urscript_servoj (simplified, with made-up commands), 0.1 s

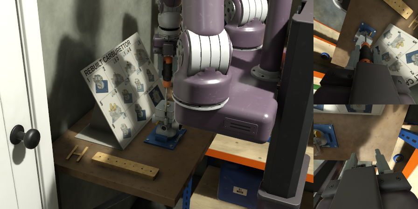R joints 42 12 68 83 0 18 -56, 287 -397 172, -1 1 -100, 22 -97 -1, 50. L joints -57 23 33 91 0 33 167, 271 -137 269, 0 1 -100, 94 33 0, 32. Torso joints 873. Base. Camera -191 1050 852, 34 -81 -48, -92 -40 3
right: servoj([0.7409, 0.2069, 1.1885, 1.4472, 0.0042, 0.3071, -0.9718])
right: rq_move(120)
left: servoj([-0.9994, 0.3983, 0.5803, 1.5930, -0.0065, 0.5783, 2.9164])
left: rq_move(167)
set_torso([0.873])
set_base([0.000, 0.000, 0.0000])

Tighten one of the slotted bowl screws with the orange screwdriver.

left: servoj([-1.0023, 0.3808, 0.5657, 1.5953, -0.0060, 0.6090, 2.9228])
left: rq_move(192)
set_base([0.000, 0.000, 0.0002])
